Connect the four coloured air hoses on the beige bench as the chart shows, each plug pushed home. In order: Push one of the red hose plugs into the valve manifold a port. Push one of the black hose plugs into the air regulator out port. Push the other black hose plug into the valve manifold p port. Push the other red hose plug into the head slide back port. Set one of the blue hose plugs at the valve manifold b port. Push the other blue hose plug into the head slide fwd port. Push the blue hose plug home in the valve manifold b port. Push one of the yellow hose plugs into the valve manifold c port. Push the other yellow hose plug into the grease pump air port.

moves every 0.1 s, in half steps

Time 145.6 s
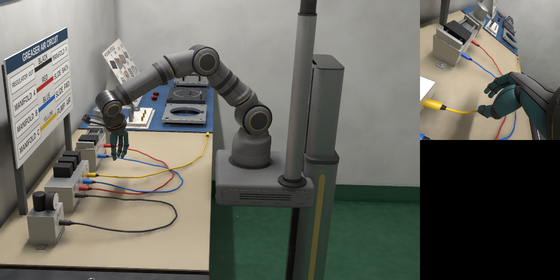C521 R430656632489599491537512592026t512520604i520558605m506559606e495579638

R579498611504544496500
R576500619505544494500
R574502620505542494500
R574502620505542494500
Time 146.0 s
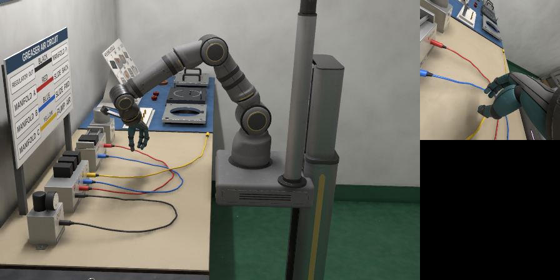C521 R443656651489599496559509580026t512520604i520558605m506559606e502573644

R572504620504542496500
R572504620504542496500
R572504620504542496500
R572502618502542496500
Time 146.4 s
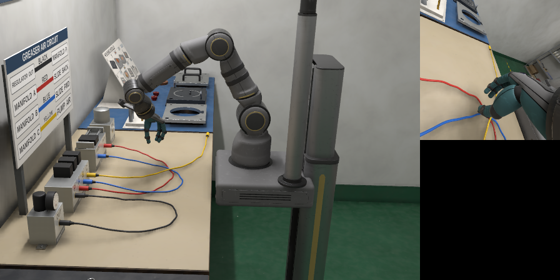C521 R455657671491600501576507564026t512520604i520558605m506559606e508569650

R572502618502542496500
R572504616502540496500
R570504616502536496500
R568504614502532496500
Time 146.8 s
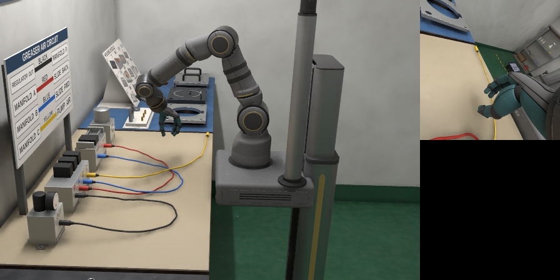C521 R467658691493600503589505545026t512520604i520558605m506559606e511568654

R567504612502532496500
R565504607502530496500
R563504605502530496500
R562504601502528496500
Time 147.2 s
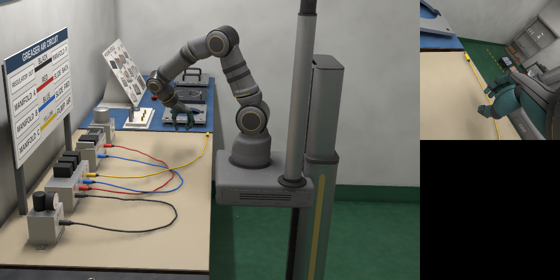C521 R478658709496600505596503529026t512520604i520558605m506559606e511568659

R558504599502528496500
R556504594500526496500
R555504590500526496500
R553504588502524496500e487520545
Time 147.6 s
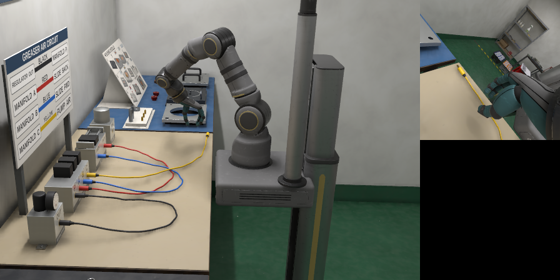C521 R487659724499600506599501514026t512520604i520558605m506559606e508571665

R550504584502524496500
R548504581502522498500
R546502577502522498500
R544502575502522498500
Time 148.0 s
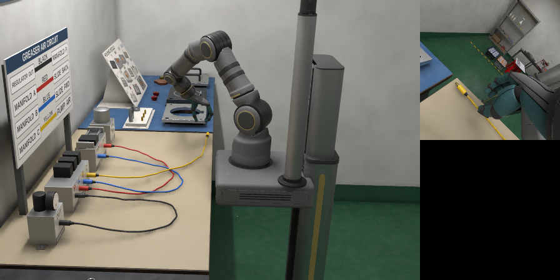C521 R496660738501600506600499501026t512520604i520558605m506559606e506575673

R543502571502520498500
R534502558500516498500
R521502534
R508500515
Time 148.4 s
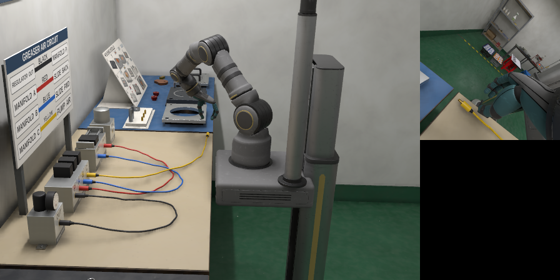C521 R501660746502600506600498492026t512520604i520558605m506559606e504579680

hold
hold
hold
R498526500
R496550498
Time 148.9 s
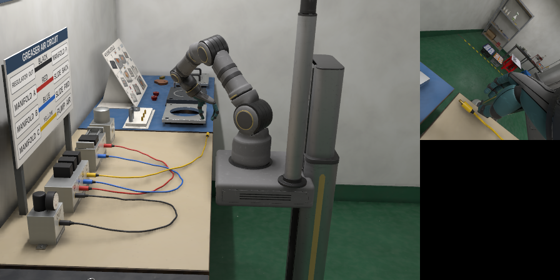C521 R501662747502600506600498492026t512520604i520558605m506559606e504580680

R496570498
R494570497
R496566498502502500500
R496558498t500503500i500497500m500496500
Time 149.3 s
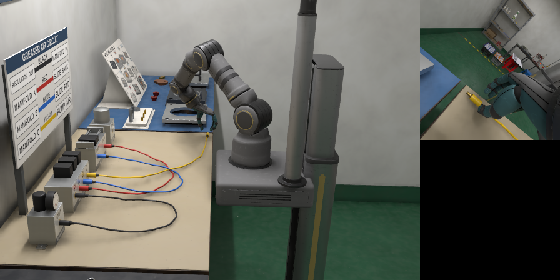C521 R501672747503600506600498492026t512520604i520558605m506559606e500584683

R498548498t501504499i500498499m500497499
R498538498t501511498i499494499m499494498
R500524500t500502500i500499500m500498500
Rt501508498i499496499m500496499
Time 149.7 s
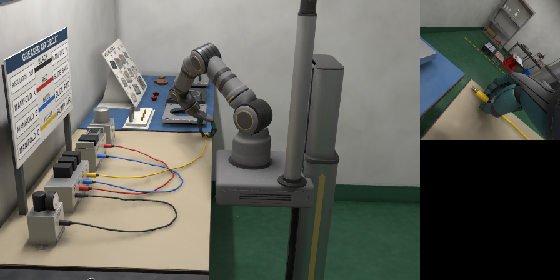C521 R500679746503600507600498491014t513527603i520554605m505554604e498588684

Rt501514495i499492498m500493497
Rt500497501i500501501m500502501
Rt499493502
Rt499491502i501503501m500505502
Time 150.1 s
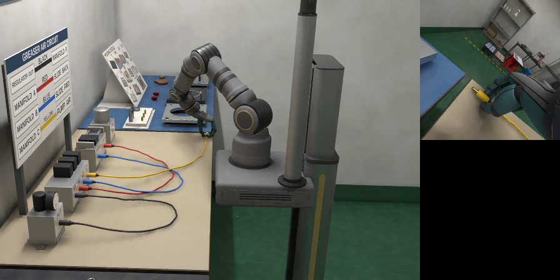C521 R500680747503600507600498491015t513526604i520555606m505553605e498588684

Rt500499501i501498500m500500501
Rt500504501i500494500m500496501
Rt500505500
Rt500506500i500493500m500495500
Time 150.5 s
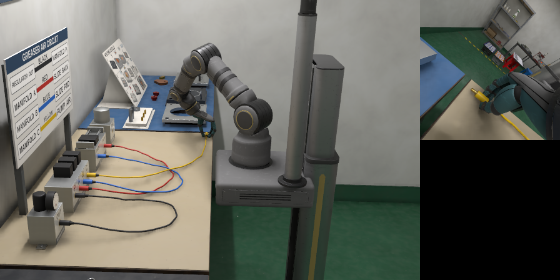C521 R501679747503600507600498491011t513527605i520551606m505551606e498588684

Rt500502499i500498499m500494499
Rm500494499
Rt501507498i499494498m500498499
Rt502517495i498491498m499496498
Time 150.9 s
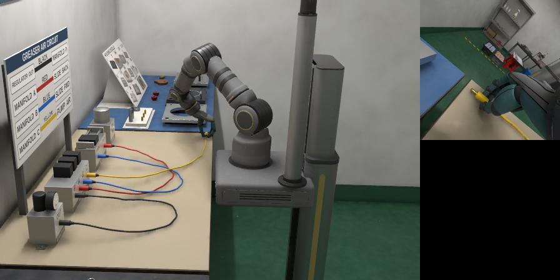C521 R501680747503600507600498491009t513527605i520549606m506548605e498588684

Rt503525491i498487496m499492496
Rt503526489i497487495m499490495
R498498500t503524490i497486495
R498484500500496500500
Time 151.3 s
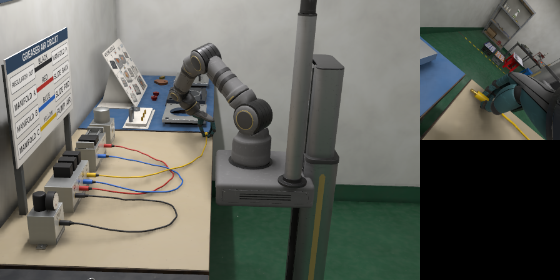C521 R500680747503600507600498491007t512529605i521549606m505548605e498588684

R496464500500492500500i497486494
R486446497500484500500
R471436491498476500500
R445442484498466500500e514466467
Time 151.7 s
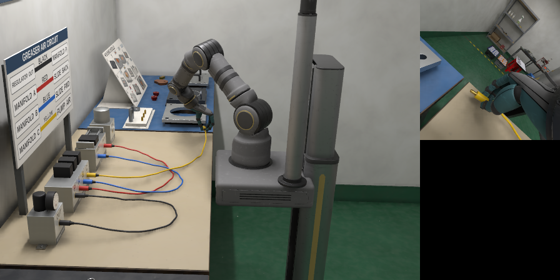C521 R498671746502600507600498501007t512529605i521548606m505548605e499584681

R424450478500460500500
R410460476500454500500
R404464474500452500500
R402470474500452502500
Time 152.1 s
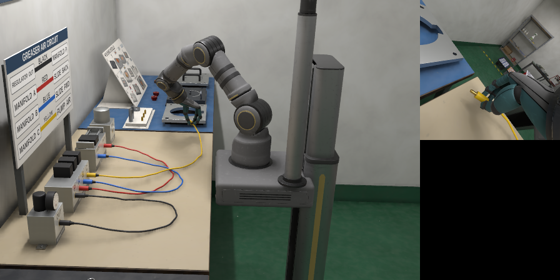C521 R485665742500600507597498523007t512529605i521548606m505548605e500580675

R402474474500452502500
R408480474500452502500
R414486475500452500500
R422492478498452500500
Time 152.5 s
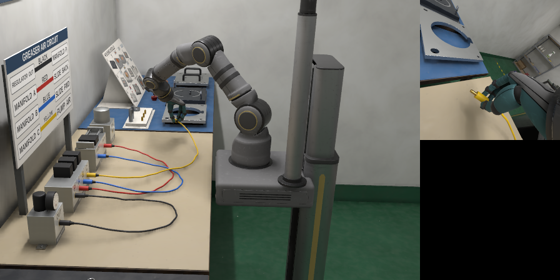C521 R468661738497600507585499552007t512529605i521548606m505548605e499579671

R428498480500450500500
R434504481498450502500
R438508479500452502500
R438510479500452502500
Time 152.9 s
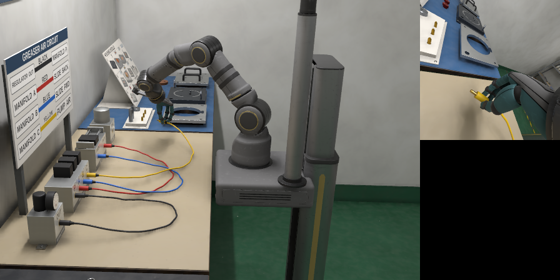C521 R458661735496600505570499572007t512529605i521548606m505548605e498578668

R438512479500452502500
R440514482498450500500
R442516482498450500500
R443516484500452502500
